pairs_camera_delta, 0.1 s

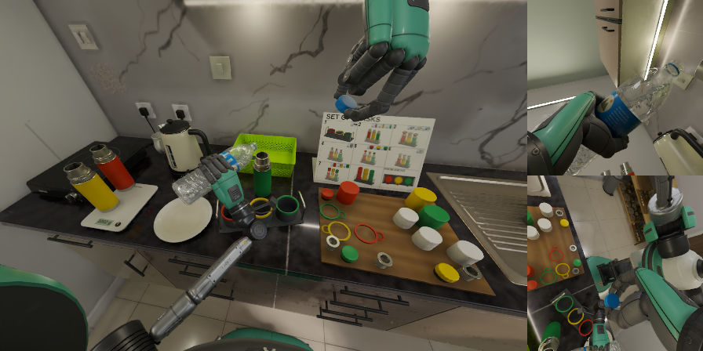R 128 -112 264, -27 46 84, 33 87 -37, 23, tips 15 28 124, 24 65 125, 7 66 125, -10 43 56, -22 42 51. L -150 -25 527, -70 -47 53, -2 76 65, 41, tips 20 -19 123, 20 -79 124, 4 -71 128, -12 -75 121, -27 -79 109. Base. Head 10 40. Camera 552, -1 -74 -67

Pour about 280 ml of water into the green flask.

R: position x=+0 y=+0 z=+0 grip=-15 thumb thumb_x=+2 thumb_y=+20 thumb_z=-6 index index_x=-2 index_y=-10 index_z=-3 middle middle_x=-1 middle_y=-8 middle_z=-3 ring ring_x=+0 ring_y=+0 ring_z=+0 little little_x=+0 little_y=+0 little_z=+0 | L: position x=+0 y=-1 z=-1 rotation rx=-0.2 ry=+0.0 rz=+0.0 grip=-15 thumb thumb_x=+0 thumb_y=-43 thumb_z=-16 index index_x=+1 index_y=+18 index_z=-2 middle middle_x=+1 middle_y=+21 middle_z=-8 ring ring_x=+0 ring_y=+4 ring_z=-1 little little_x=+0 little_y=+2 little_z=+0 | base forward=+0 left=+0 turn_left=+0.0
